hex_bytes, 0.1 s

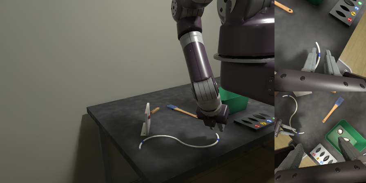R 379 153 858, -37 93 4, 13 1 99, 94. L 268 365 687, 37 79 49, 80 -1 -60, 24. Camera 430, -2 30 95, 100 7 0

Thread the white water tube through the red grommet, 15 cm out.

8008008008008008000007C37FA85C800800800BF0
